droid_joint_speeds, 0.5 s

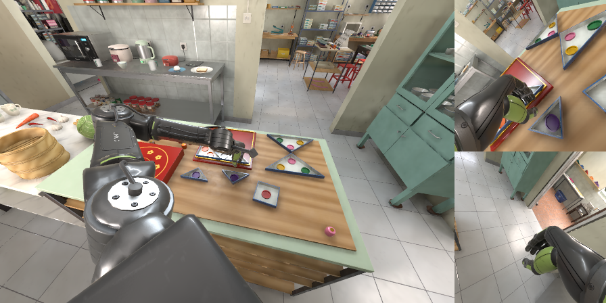R joints 98 119 -88 137 -106 68 -145, 288 -445 186, 0 0 -100, 97 -25 0, 15, tips 15 32 125, 21 62 125, 4 62 125, -12 62 122, -27 64 109. L joints 67 85 -84 126 40 -64 77, 415 382 74, 2 1 -100, -93 -36 -3, 15, tips 15 -31 124, 21 -62 125, 4 -62 125, -13 -62 122, -27 -64 109. Torso joints 414. Base. Head 49 43. Camera 74 62 568, 49 55 -68, 75 -66 0

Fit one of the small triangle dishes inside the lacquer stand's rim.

[0.00, 0.00, 0.00, 0.00, 0.00, 0.00, 0.00, 0.85, 0.000, 0.000, 0.000, 0.000, 0.000, 0.000, 0.000, 0.000, 0.000, 0.000, 0.000, 0.000, 0.000, 0.000, 0.000, -0.09, 0.20, -0.04, 0.15, -0.09, -0.01, 0.24, 0.84, 0.000, 0.000, 0.000, 0.000, 0.000, 0.000, 0.000, 0.000, 0.000, 0.000, 0.000, 0.000, 0.000, 0.000, 0.000, 0.000, 0.000, 0.000, 0.000, 0.00, 0.00]
